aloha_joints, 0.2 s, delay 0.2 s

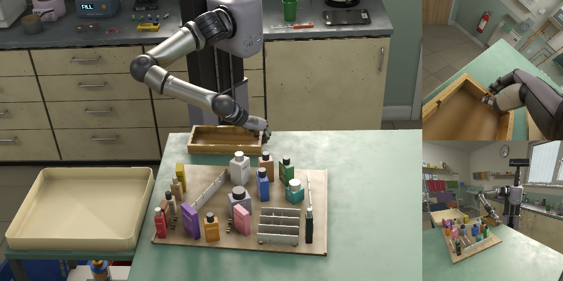R joints 134 100 22 122 -77 -38 -28, 363 -209 33, -10 24 -97, 74 66 9, 4, tips 13 31 104, 17 47 105, 5 47 105, -11 47 102. Torso joints 816. Base. Camera 1489 -1271 1102, -66 50 -57, 65 76 -8
[2.337, 1.743, 0.387, 2.137, -1.340, -0.661, -0.482, 0.05, 0.013, 0.031, 0.104, 0.017, 0.047, 0.105, 0.005, 0.047, 0.105, -0.011, 0.047, 0.102, 0.816, 0.000, 0.000, 0.000]

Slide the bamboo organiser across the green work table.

[2.369, 1.549, 0.282, 2.106, -1.202, -0.501, -0.505, 0.00, 0.018, 0.064, 0.084, 0.017, 0.027, 0.095, 0.004, 0.035, 0.099, -0.010, 0.042, 0.100, 0.816, 0.000, 0.000, 0.000]
